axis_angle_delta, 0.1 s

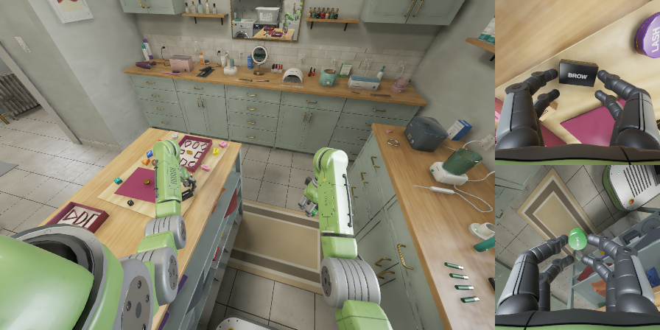R 559 -116 101, 0 -1 -100, -79 61 0, 25, tips 18 -20 146, 18 21 146, -18 14 145, -18 -14 145. L 542 449 34, 0 0 -100, -84 54 0, 59, tips 19 37 146, 18 -38 146, -18 -38 146, -18 38 146. Base. Head 15 45. Camera 113 23 737, 68 18 -71, 26 -97 0

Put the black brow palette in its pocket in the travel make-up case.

right position: 0.0 0.0 0.0; gripper: 1.1; thumb: 0.0 0.5 -0.2; index: 0.0 -0.8 -0.2; middle: 0.0 0.0 0.0; ring: 0.0 0.1 0.0
left gripper: 5.1; thumb: 0.0 -0.4 0.0; index: 0.0 0.5 0.0; middle: 0.0 0.5 0.0; ring: 0.0 -0.5 0.0
